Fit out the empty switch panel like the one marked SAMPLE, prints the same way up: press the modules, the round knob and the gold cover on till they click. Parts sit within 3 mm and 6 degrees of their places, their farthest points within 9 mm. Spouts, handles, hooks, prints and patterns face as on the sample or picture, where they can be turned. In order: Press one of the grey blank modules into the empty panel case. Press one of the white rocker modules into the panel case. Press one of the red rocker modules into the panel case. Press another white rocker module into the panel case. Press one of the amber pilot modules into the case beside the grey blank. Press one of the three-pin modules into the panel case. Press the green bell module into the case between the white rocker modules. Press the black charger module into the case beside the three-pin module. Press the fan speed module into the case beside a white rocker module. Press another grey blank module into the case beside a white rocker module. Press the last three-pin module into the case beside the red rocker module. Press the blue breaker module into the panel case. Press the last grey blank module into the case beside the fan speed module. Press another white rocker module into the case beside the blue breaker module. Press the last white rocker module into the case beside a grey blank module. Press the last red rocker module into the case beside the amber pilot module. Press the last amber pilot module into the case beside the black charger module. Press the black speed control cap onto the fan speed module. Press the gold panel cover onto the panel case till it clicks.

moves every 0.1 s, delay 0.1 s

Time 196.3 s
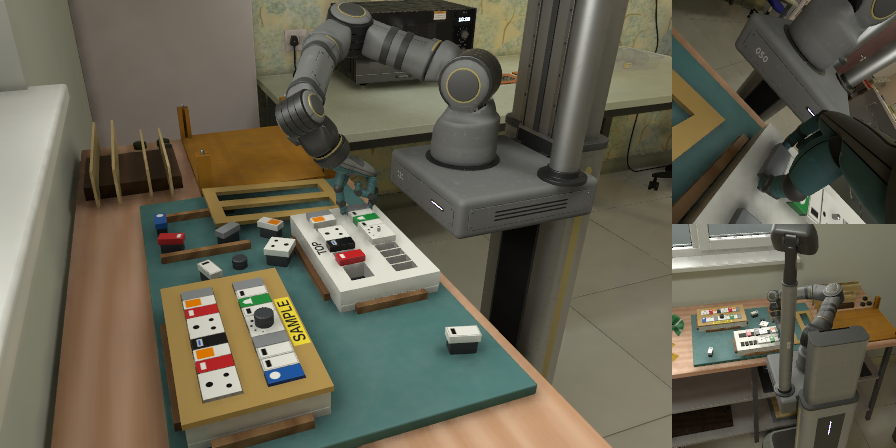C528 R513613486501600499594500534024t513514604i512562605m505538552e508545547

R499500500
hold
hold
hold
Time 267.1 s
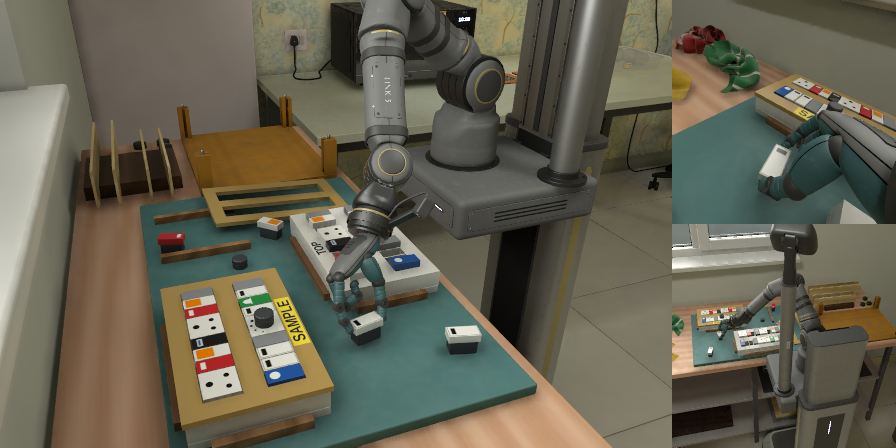C528 R513616406526586456414500449025t512514605i512564605m505537553e525524499

R500505500502500503500e497505498
R500504500502499502500e498504498
hold
hold
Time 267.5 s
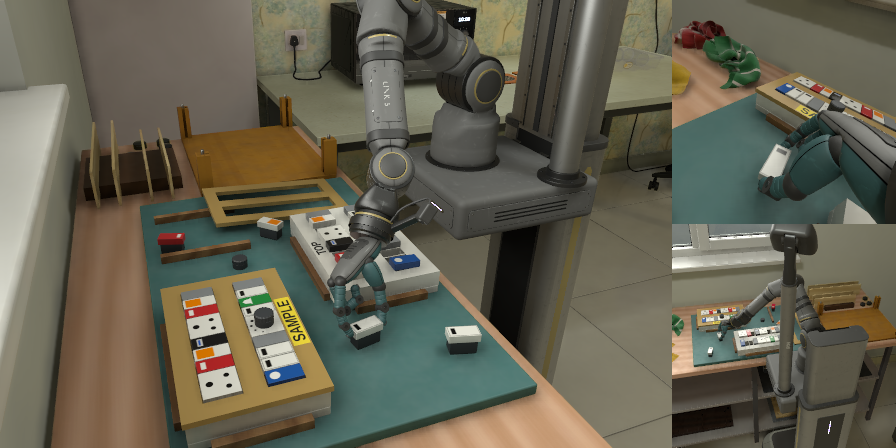C528 R513618406525588458414499448025t512513605i512564605m505537553e524525499

R500500501
hold
hold
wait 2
R500501501
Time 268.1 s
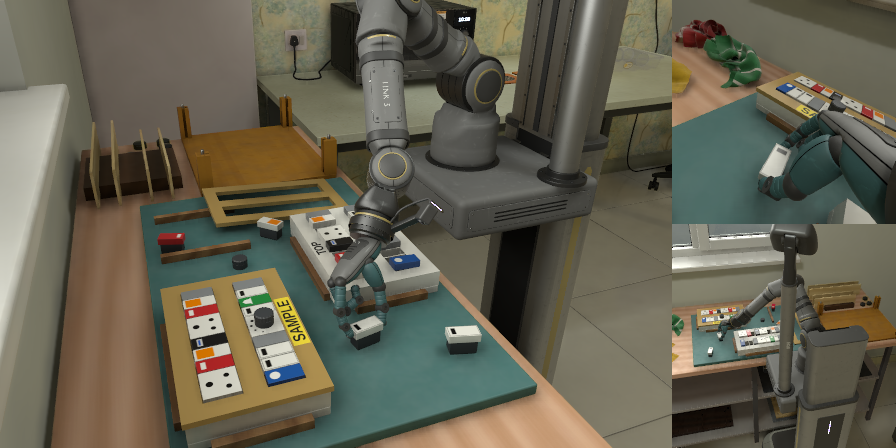C528 R513618406524588458415499448025t512514604i512564605m505537553e524525499

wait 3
Rt500508499i501492499
R500500500t500499500i500499500e497502501
R500499500i500501500e495503502
Rt500498500i500501500e495503503
R500499501501500501500t500498500i500502500
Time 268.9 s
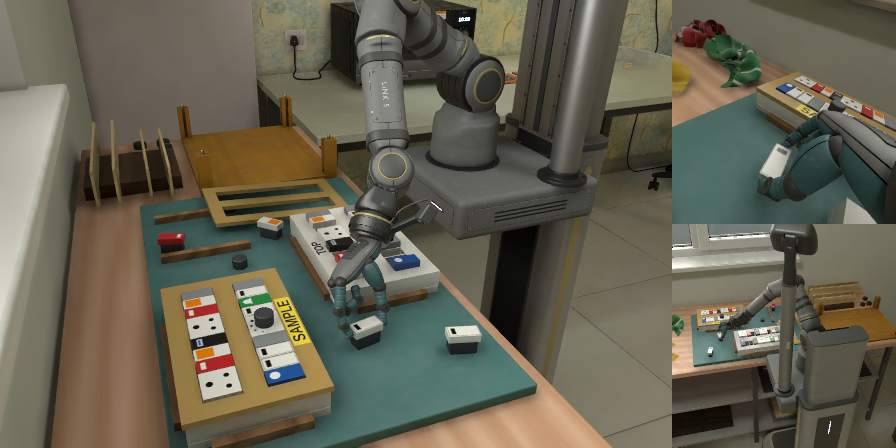C528 R513618406524588459415499448027t512512605i512565605m505537553e523526499

R500500501503501502500t500497500i500503500
R500500500507501504500t500495500i500506500m500499504
R500499499511500506500t500497500i500504500m500499506
R501497498515500508500m500499507
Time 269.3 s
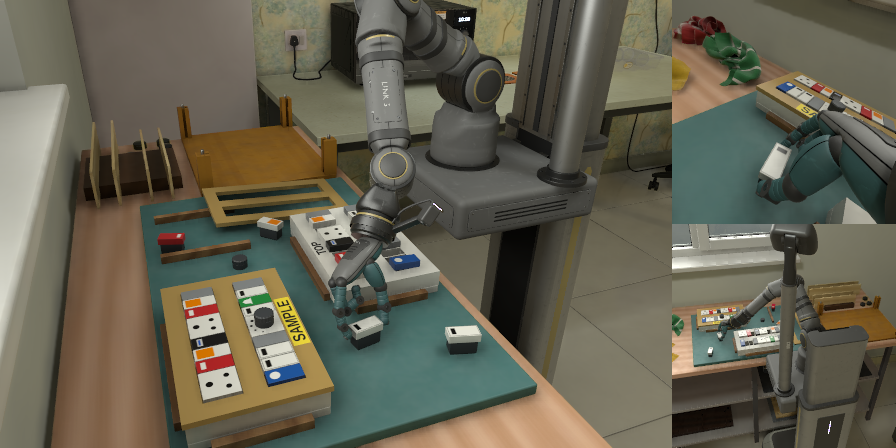C528 R513618406522590462414499449033t512508605i512570605m505537554e527525497

R502497498518500510500m500500505
R502496498519500512500i501500500m500500504e524497479
R503497498520500512500e517502481
R503498499519500510500
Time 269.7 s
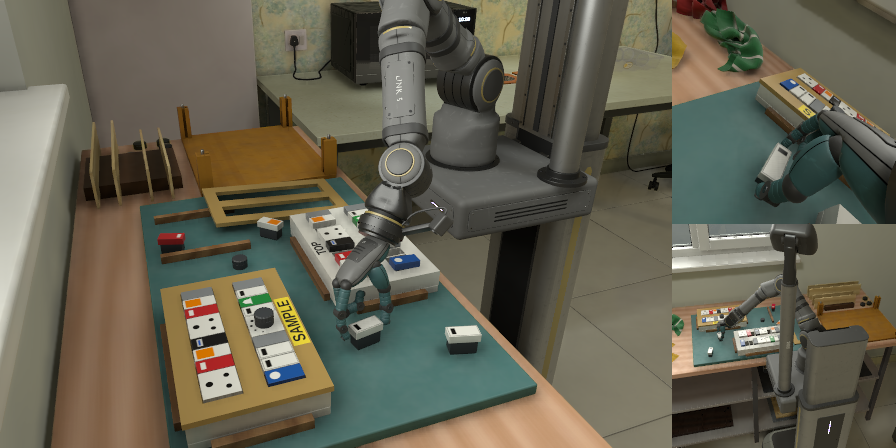C528 R513618405509598482414499448034t512507605i513571605m505536561e535523490

R503499500517500508500
R502499500513500506500
R501499500509500505500
hold
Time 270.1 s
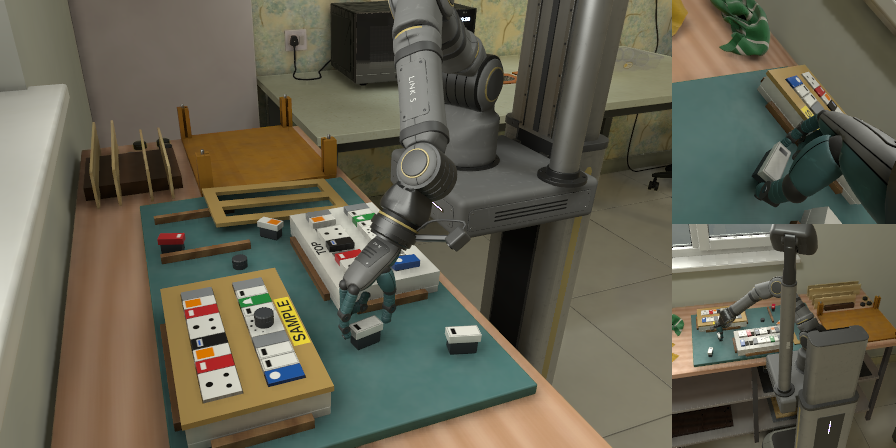C528 R514618406502600497415500448034t512507605i513571605m505536562e536525487

hold
hold
hold
Rt500505500i500495500
hold
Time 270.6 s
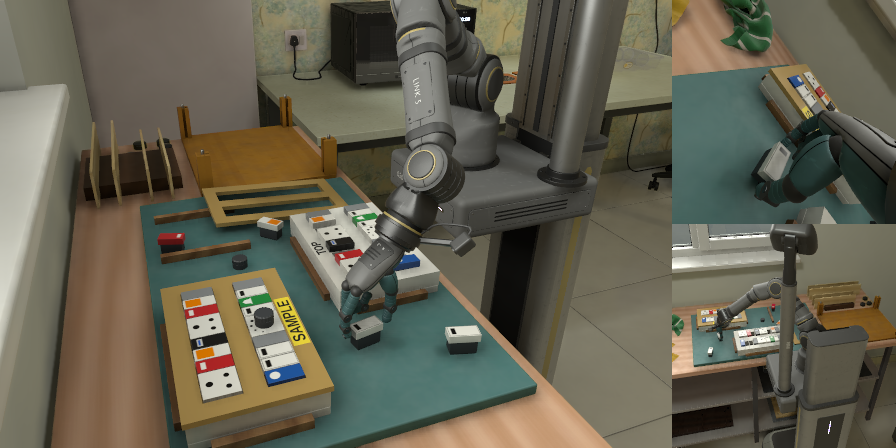C528 R514618406500600500414500448034t512507605i513571605m505536562e537525486

Ri500495500
Rt500504500i500495500
Rt500504500i500495500
Rt500501500i500498500
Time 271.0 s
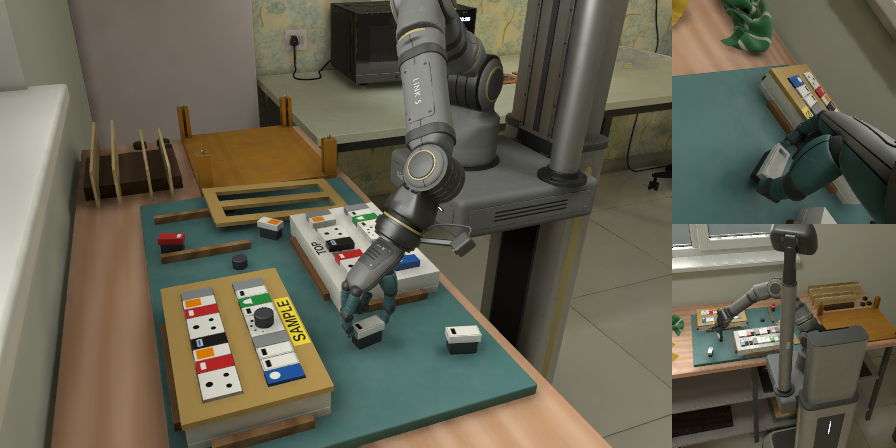C528 R514618406500600500414500448026t512512605i513565606m505536562e537525486

Rt501507499i501493499m500500499
Rt501513498i501488498m500500497
R500497501t501515497i501486497
R500493501t501516497i501484497m500500497
R500486502500501500500m500500497
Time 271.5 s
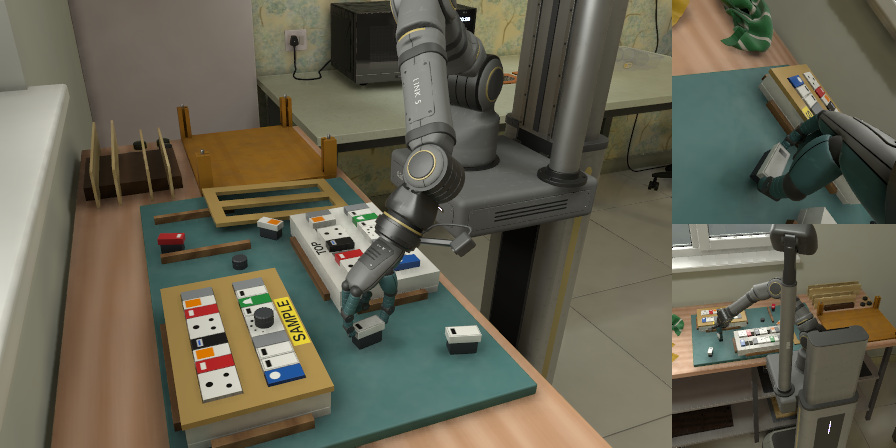C528 R514617406500600500415500448024t513514604i513564605m505536559e537525486

R500477504500502500500
R502468510500504500500m500500497
R505463519500505500500
R510465530500505500500
